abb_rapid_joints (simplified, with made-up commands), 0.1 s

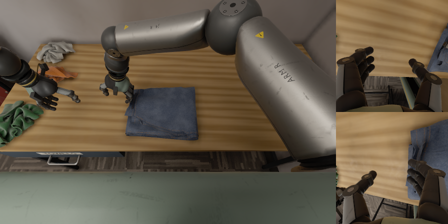R joints 97 -14 -111 70 -53 8 -91, 519 230 881, 10 29 -95, 1 -96 -29, 72, tips 0 -46 145, 23 44 146, 0 44 146, -23 44 146. L joints 113 78 -119 110 -74 5 -143, 462 429 913, 10 -11 -99, 9 -99 12, 82, tips 0 50 145, 23 -50 147, 0 -50 147, -23 -50 147. Torso joints 719. Base. Head 0 60. Camera 121 4 1429, 49 0 -87, 0 -100 0
T_ROB_R: MoveAbsJ [96.5,-14.2,-111.2,70.0,-52.9,8.4,-91.2], v10, fine, tool0;
T_ROB_R: g_MoveTo 71.7;
T_ROB_R: Set_thumb [0.0,-45.7,144.7];
T_ROB_R: Set_index [23.0,44.0,146.4];
T_ROB_R: Set_middle [0.0,43.7,146.4];
T_ROB_R: Set_ring [-23.0,43.7,146.3];
T_ROB_L: MoveAbsJ [113.0,77.7,-119.1,109.7,-73.9,4.7,-143.2], v10, fine, tool0;
T_ROB_L: g_MoveTo 81.7;
T_ROB_L: Set_thumb [0.0,49.5,145.2];
T_ROB_L: Set_index [23.0,-49.5,146.8];
T_ROB_L: Set_middle [0.0,-49.8,146.9];
T_ROB_L: Set_ring [-23.0,-49.9,146.8];
Set_torso [719.5];
Set_base [0.0,0.0,0.0];
Set_head [0.1,60.3];

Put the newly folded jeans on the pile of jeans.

T_ROB_R: MoveAbsJ [98.0,-7.7,-110.0,78.0,-53.6,7.5,-90.5], v400, fine, tool0;
T_ROB_R: g_MoveTo 64.0;
T_ROB_R: Set_thumb [0.0,-42.4,144.7];
T_ROB_R: Set_index [23.0,41.5,146.4];
T_ROB_R: Set_middle [0.0,41.3,146.4];
T_ROB_R: Set_ring [-23.0,41.0,146.3];
T_ROB_L: MoveAbsJ [112.0,76.8,-118.7,109.6,-72.5,6.2,-143.1], v80, fine, tool0;
T_ROB_L: g_MoveTo 82.2;
T_ROB_L: Set_thumb [0.0,52.9,145.2];
T_ROB_L: Set_index [23.0,-46.4,146.7];
T_ROB_L: Set_middle [0.0,-47.0,146.8];
T_ROB_L: Set_ring [-23.0,-46.7,146.7];
Set_base [-0.1,0.0,0.0];
